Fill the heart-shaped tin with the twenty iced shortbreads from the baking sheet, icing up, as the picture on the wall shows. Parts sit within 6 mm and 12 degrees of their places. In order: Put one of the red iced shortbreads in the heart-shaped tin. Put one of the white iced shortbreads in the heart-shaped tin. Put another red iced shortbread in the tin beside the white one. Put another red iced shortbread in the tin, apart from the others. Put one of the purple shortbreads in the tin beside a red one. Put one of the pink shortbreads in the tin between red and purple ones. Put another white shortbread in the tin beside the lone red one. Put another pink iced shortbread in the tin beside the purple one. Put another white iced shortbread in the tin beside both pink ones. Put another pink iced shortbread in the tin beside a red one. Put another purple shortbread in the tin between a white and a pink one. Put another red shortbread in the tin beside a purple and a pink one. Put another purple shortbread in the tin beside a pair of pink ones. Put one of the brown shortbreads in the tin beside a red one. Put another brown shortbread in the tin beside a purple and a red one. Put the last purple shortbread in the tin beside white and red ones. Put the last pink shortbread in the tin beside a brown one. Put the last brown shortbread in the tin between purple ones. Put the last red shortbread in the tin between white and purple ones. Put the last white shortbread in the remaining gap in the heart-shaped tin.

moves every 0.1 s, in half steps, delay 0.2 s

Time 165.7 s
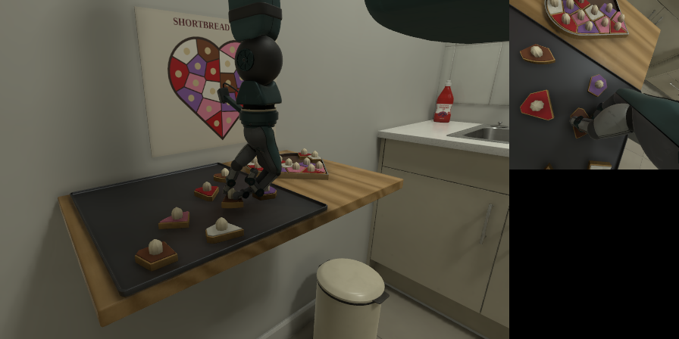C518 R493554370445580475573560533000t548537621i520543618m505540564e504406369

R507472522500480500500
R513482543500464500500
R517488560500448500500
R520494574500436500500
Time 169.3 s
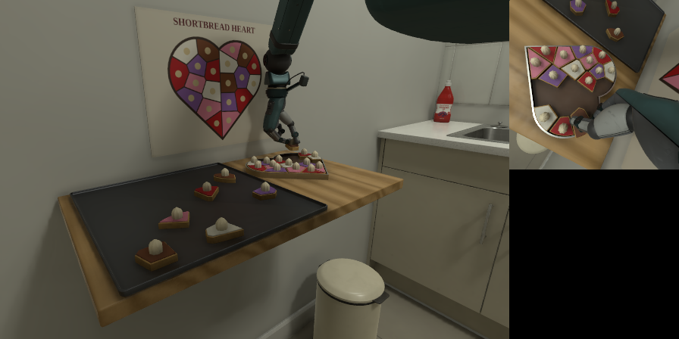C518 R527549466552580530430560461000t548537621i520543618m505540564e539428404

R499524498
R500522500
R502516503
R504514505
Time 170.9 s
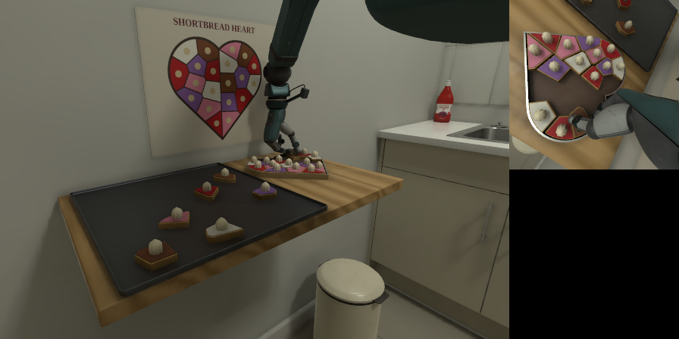C518 R527556467551580532432560458000t551536620i520543618m505540564e538435405

Rt500498500
Rt500498500
hold
Rt500498500
hold
Rt505494499
hold
R498496501
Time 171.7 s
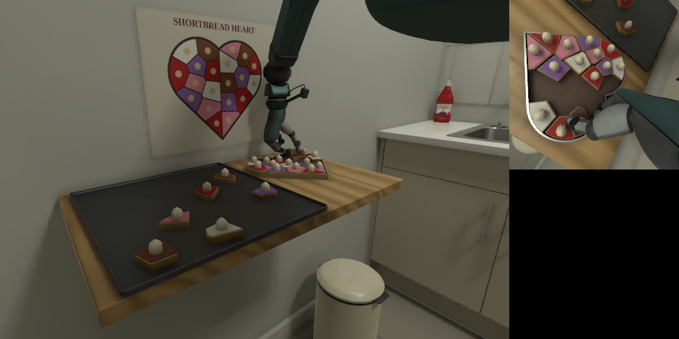C518 R527556467551580532432560458000t553533619i520543618m505540564e538435405

R498488501
R498478501
R500470500
R499466498
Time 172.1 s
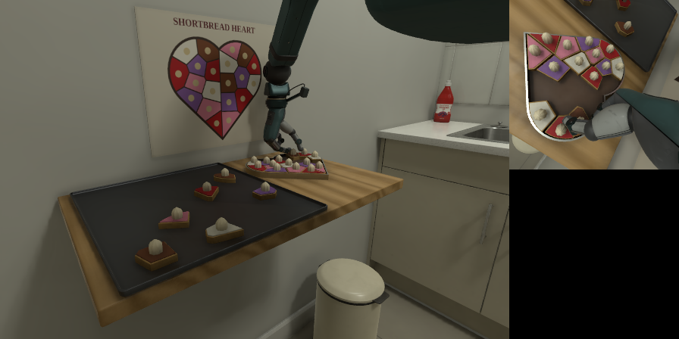C518 R527555467551580532432560458000t558528618i520543618m505540564e538434405

R491472492499498498500
R478482479499496498500
R462488461500494500500
R450492445500492500500
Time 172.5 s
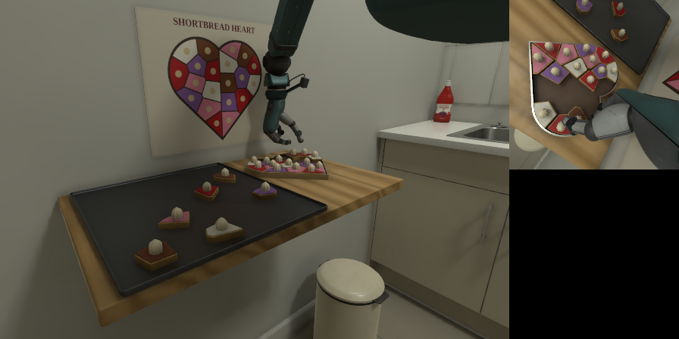C518 R526549466551580532432560458000t558527618i520543618m505540564e538429404

R437496433500488500500
R428500422500486500500
R426500418499486498500
R426500418499486498500
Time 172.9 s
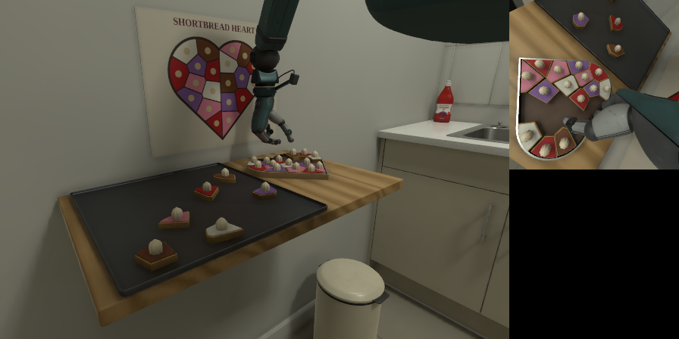C518 R516547455549580535435560454000t558527618i520543618m505540564e531422400

R426500418500486500500
R424500420500486500500
R424500420500486500500
R427500420500486500500
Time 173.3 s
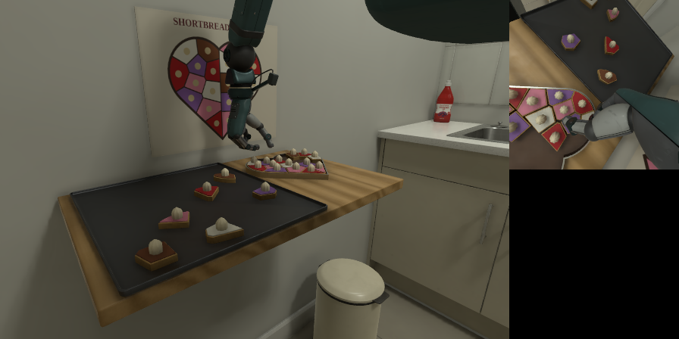C518 R499547438545580540440560447000t558527618i520543618m505540564e520417391

R434502429500488500500
R446508441500490500500
R462514458
R476518476500496500500
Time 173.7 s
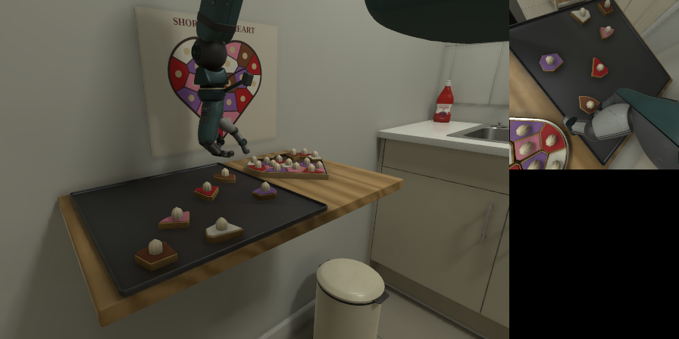C518 R484547421541580544446560441000t558527618i520543618m505540564e510415382

R490512490
hold
hold
R500500500
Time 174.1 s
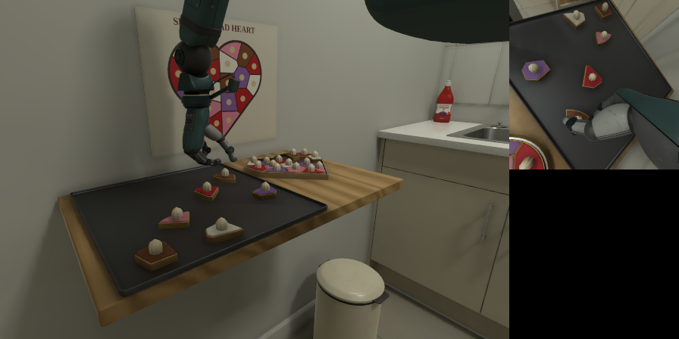C518 R478550415539580546448560439000t558527618i520543618m505540564e506417379

Rt500486500
Rt499501501
Rt497513501
hold
Rt498510500
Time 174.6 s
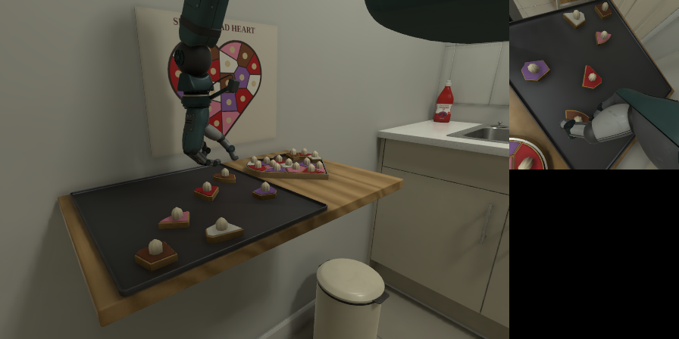C518 R478550415539580546448560439005t558521618i520543618m505540564e506417379

Rt500503500
hold
hold
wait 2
R501508502t500498500
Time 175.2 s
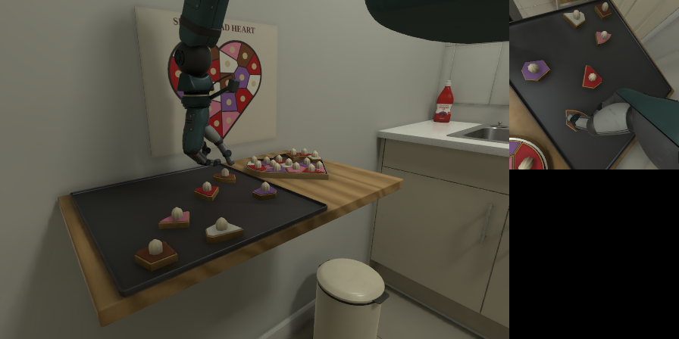C518 R478550415539580546448560439000t556537619i520543618m505540564e506417379

R501518502
R500524500
R500524500t500498500
R502520499
R500514500t500499500
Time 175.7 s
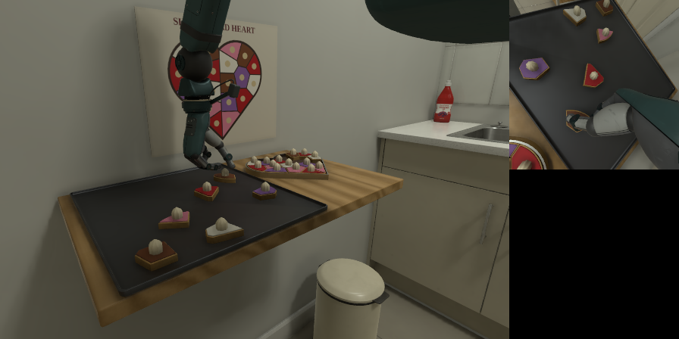C518 R478553415539580546448560439000t556535619i520543618m505540564e505420379

Rt500501500
R500502500
hold
Ri500501500
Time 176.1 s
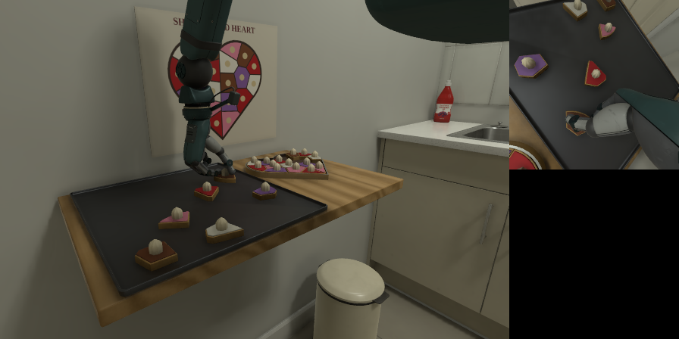C518 R478557415539580546448560439000t556534619i520542617m505540564e504423380

Rt496499501
Rt496498502
Rt496499502
Rt496500501
Rt496500501
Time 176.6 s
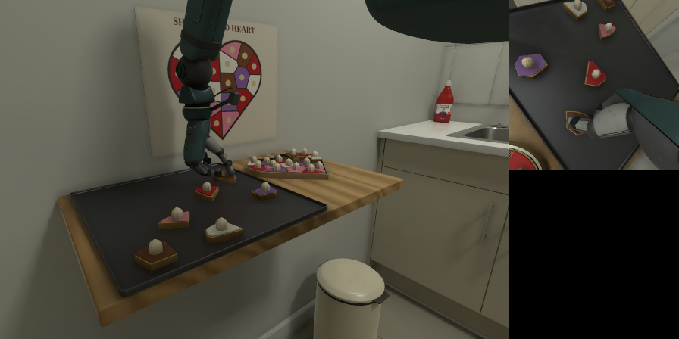C518 R478557415539580546448560439000t553534620i520542617m505540564e504422380

Rt496498502
Rt496499501
Rt496499501
Rt496501501
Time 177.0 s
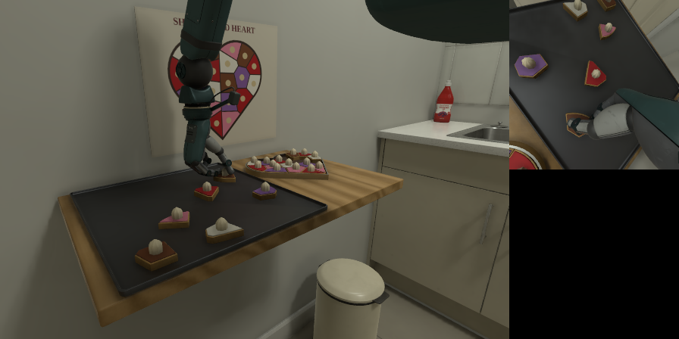C518 R478557415539580546448560439000t549532622i520542617m505540564e504422380

Rt497504500
hold
hold
hold
R500500500
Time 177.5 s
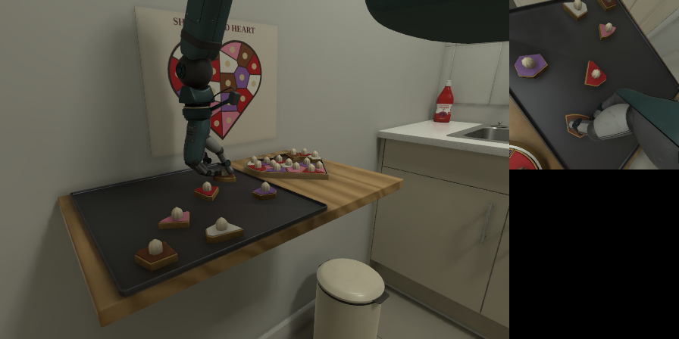C518 R478557415539580546448560439000t547532623i520542617m505540564e504422380

R500498500
R500494500
R500486500
R500478500
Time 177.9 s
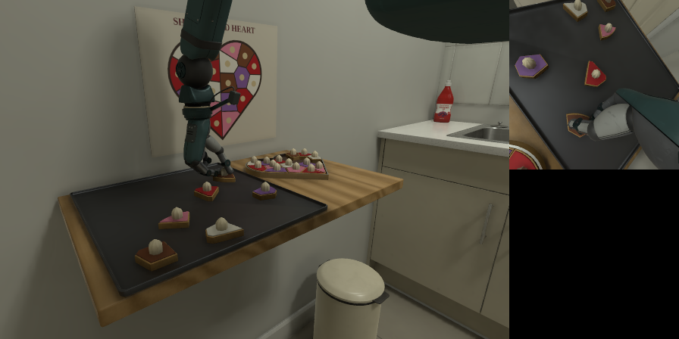C518 R478556415539580546448560439000t547533622i520543618m505540564e504422380

R501468502
R501462502
R504464505499508498500
R509470511499520498500
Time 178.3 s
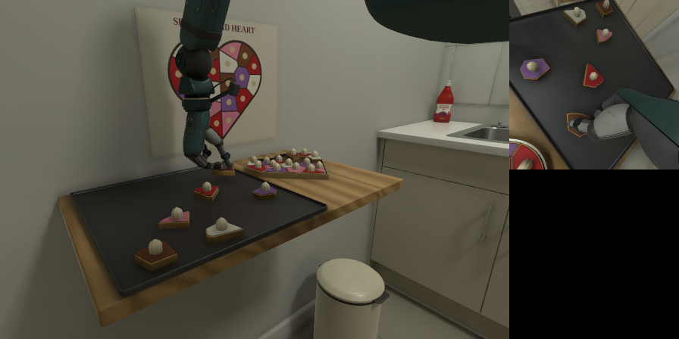C518 R478551415539580546448560439000t547533622i520543618m505540564e505419379

R514480522500536500500
R522488528500552500500
R528494536500564500500
R534498540500572500500
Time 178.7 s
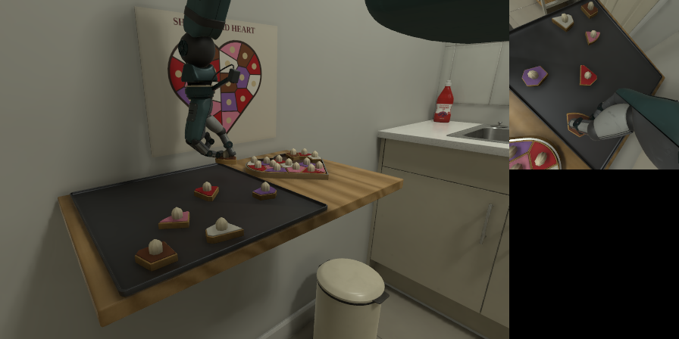C518 R481545418547580537438560450000t547533622i520543618m505540564e508414380

R535502541500574500500
R536500543500574500500
R537500544500574500500
R539500543500574500500
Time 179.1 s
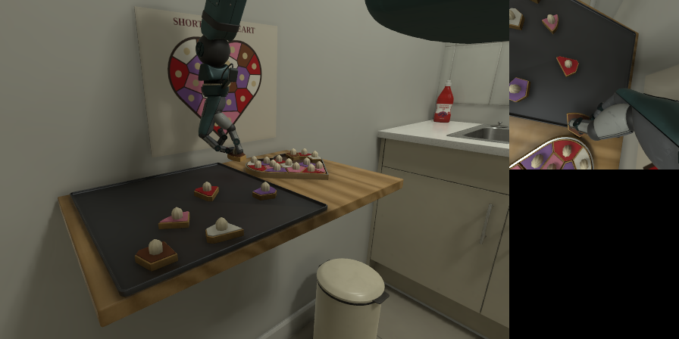C518 R488545425560580508421560489000t547533622i520543618m505540564e513416386

R539500543500574500500
R541500542500576500500
R541500542503576500500
R542500541503574500500
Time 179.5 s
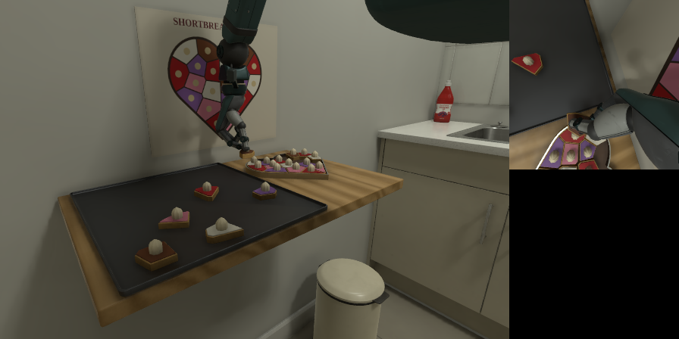C518 R496545433555579475427561532000t547533622i520543618m505540564e520418392

R542498541500574500500
R544500539500574500500
R542500538500574500500
R542500538500574500500
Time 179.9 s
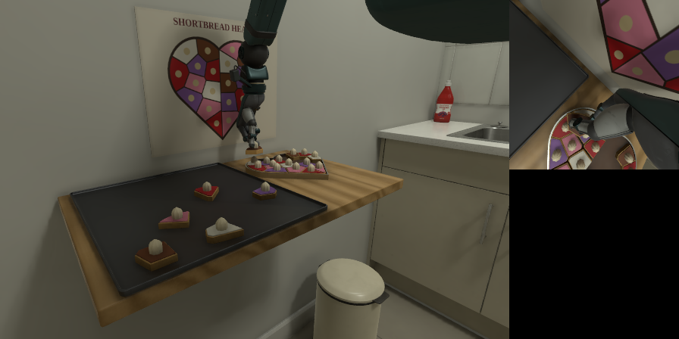C518 R504545441534580450456560566000t547533622i520543618m505540564e528420397

R539502533500566500500
R533506525500554500500
R522512518500538500500
R514514512500524500500
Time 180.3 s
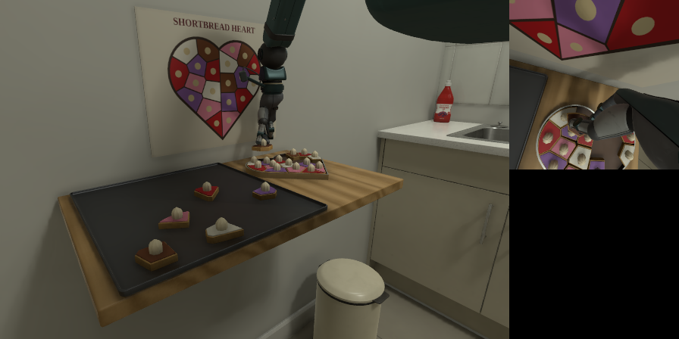C518 R512545448505579440494561579000t547533622i520543618m505540564e536421401

R507510505502512499500
hold
hold
R500500500500500500500
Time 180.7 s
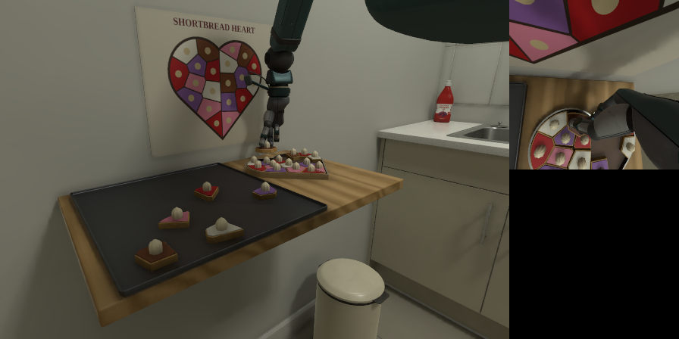C518 R514548451495580440507561579000t547533622i520543618m505540564e538423403

R500502500
R500506500500506500500
R500512500500512500500
R500520500
R500526500
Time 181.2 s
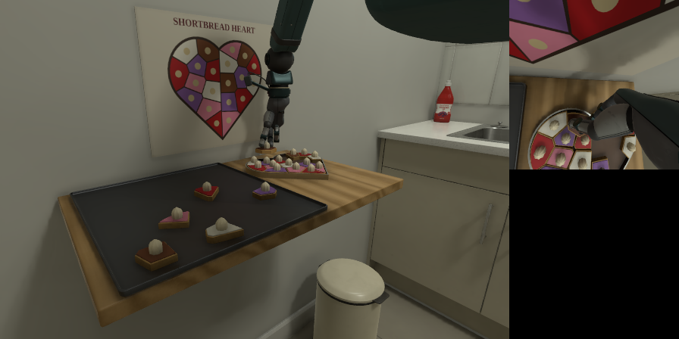C518 R514548450494580440508560579000t547533622i520543618m505540564e538423403

R500526500
R498520501
R500516500
R502514499
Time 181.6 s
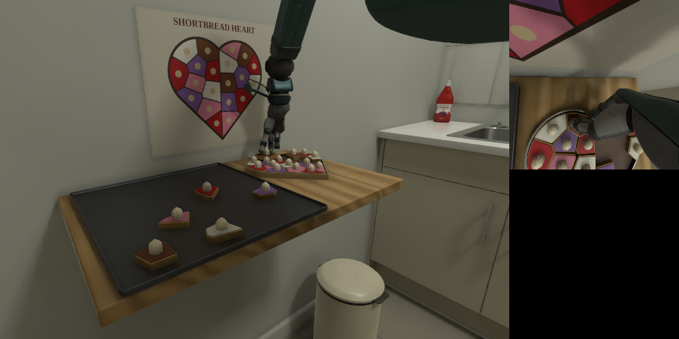C518 R514553450492579440511561579000t547533622i520543618m505540564e538427404

R501508502
R501504502
R500502500
hold
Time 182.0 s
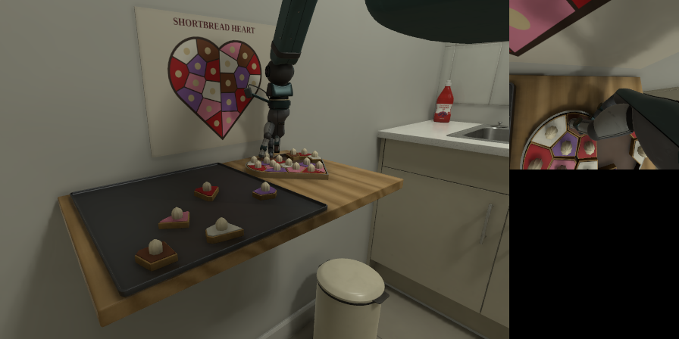C518 R514556450492580440511561579000t547533622i520543618m505540564e538430404

hold
Rt503499499
Ri500499500
Rt503499499
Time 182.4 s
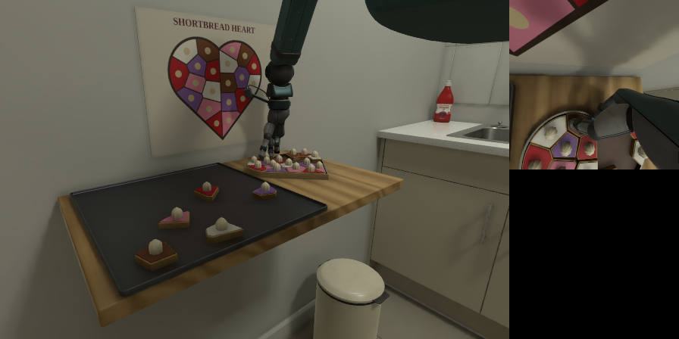C518 R514556451492580440511560579000t547533622i520543618m505540564e538430404

Rt503499499
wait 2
Rt501499499i500501500
Rt501499499
hold
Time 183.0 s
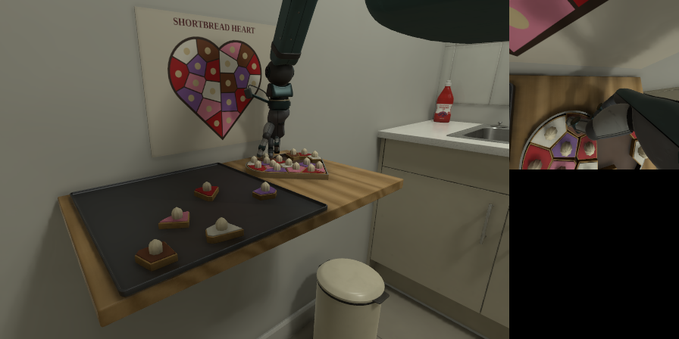C518 R514556451492580440511560579000t552532620i520543618m505540564e538430404

Rt500499500
Rt500498500
hold
Rt506497498
R502498499t505497498
R503496500t504498499
R503488500
R502480499
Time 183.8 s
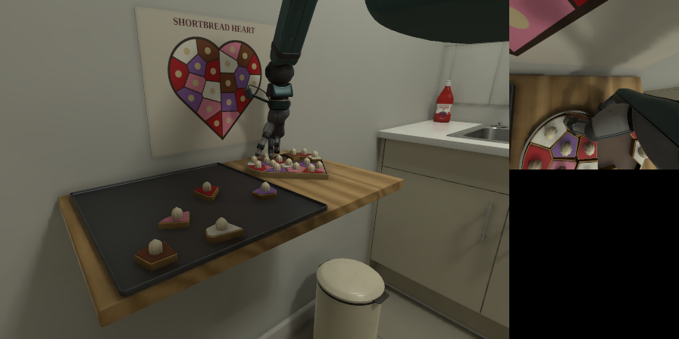C518 R514556451492580440511561579000t556529619i520544618m505540564e538430404

R502470499
R500466497
R499472488500498500500
R497482470500494500500
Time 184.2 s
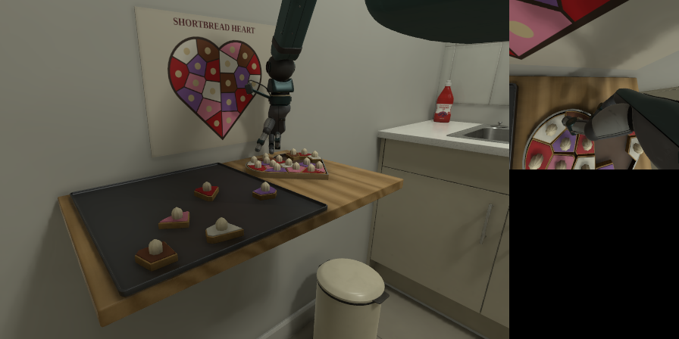C518 R515552450492580440511560579000t558527618i520544618m505540564e539426404

R494488447500490500500
R494492424500486500500
R494496405500482500500
R493498394500480500500
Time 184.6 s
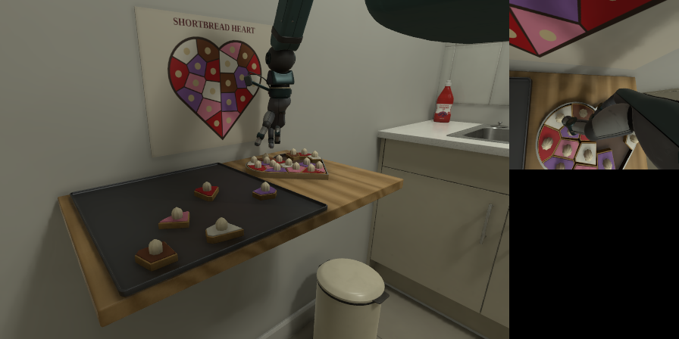C518 R514548444494580440508560580000t558527618i520544618m505540564e538419401

R492500389499478498500
R489500389499478498500
R489500389499480498500
R490500391499480498500
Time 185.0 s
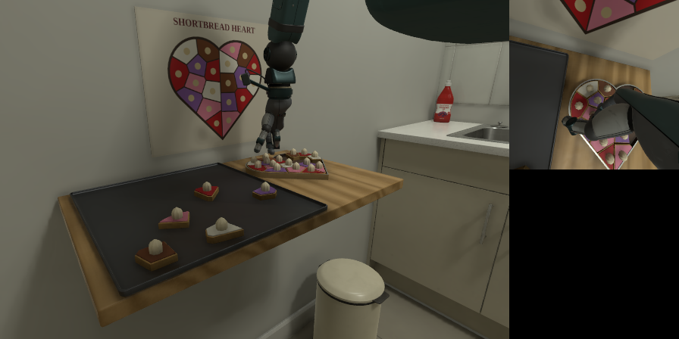C518 R513547422503580440496560580000t558527618i520544618m505540564e533409395

R493502404500482500500
R494506418500484500500
R496514442499490498500
R497518464499494498500
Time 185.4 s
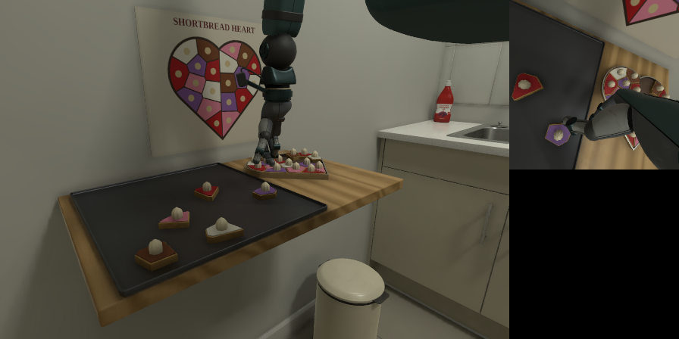C518 R511547402511580441485560579000t558527618i520544618m505540564e526403388

R499514483
R499504496500498500500
hold
hold
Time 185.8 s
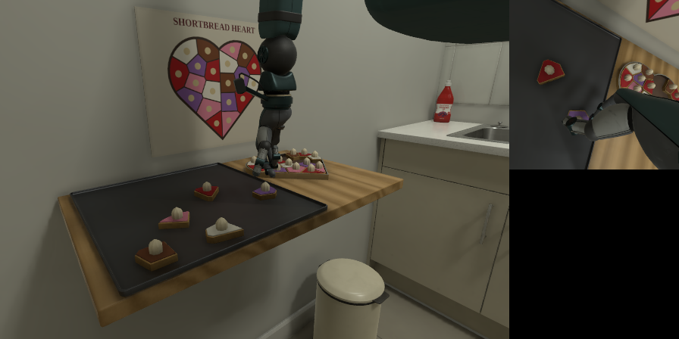C518 R511550391515580442480560577000t558527618i520544618m505540564e522404386

Rt500485499
Rt499500500
Rt497513501
Rt497518501
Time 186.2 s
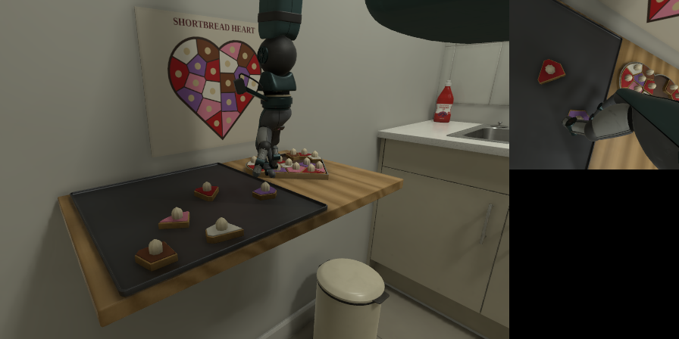C518 R511550391516580442480560577003t558524618i520544618m505540564e522404386

Rt498511500
Rt500503500
hold
hold
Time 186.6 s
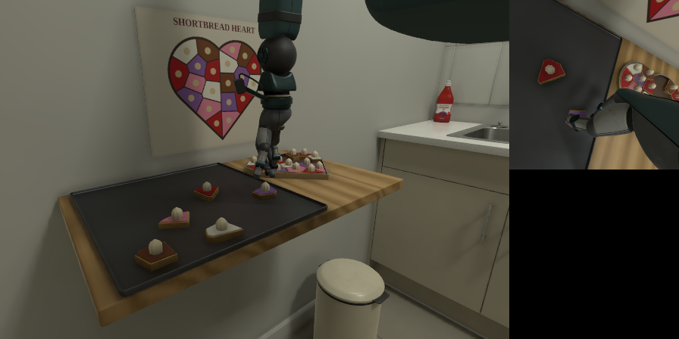C518 R511550391516580442480560577000t555536619i520544618m505540564e522404386

hold
R501510502t500498500
R501518502
R501524502
R500524500
R500520500
